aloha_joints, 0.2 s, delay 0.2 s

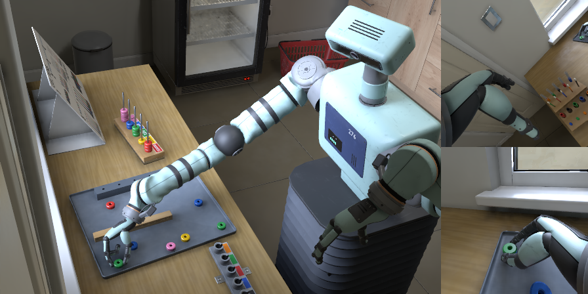R joints 62 11 -18 36 63 -36 35, 723 -48 19, 12 70 -71, 99 -17 0, 11, tips 13 23 104, 12 55 105, 6 37 60. L joints 5 104 45 111 134 -108 66, 405 390 425, 0 0 -100, -100 0 0, 81, tips 13 10 103, 18 -89 104, 3 -90 105. Torso joints 207. Base. Camera 889 870 1137, -34 -71 -62, -92 39 6
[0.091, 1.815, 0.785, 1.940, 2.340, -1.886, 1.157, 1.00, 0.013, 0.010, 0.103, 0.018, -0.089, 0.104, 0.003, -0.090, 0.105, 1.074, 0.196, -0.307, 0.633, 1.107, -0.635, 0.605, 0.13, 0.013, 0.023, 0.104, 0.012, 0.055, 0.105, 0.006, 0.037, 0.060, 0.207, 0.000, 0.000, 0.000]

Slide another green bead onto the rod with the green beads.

[0.092, 1.814, 0.786, 1.941, 2.341, -1.888, 1.159, 1.00, 0.013, 0.010, 0.103, 0.018, -0.089, 0.104, 0.003, -0.090, 0.105, 0.899, 0.324, -0.288, 1.106, 0.881, -0.880, 1.082, 0.00, 0.014, 0.030, 0.102, 0.014, 0.048, 0.104, 0.006, 0.037, 0.055, 0.208, 0.000, 0.000, 0.000]
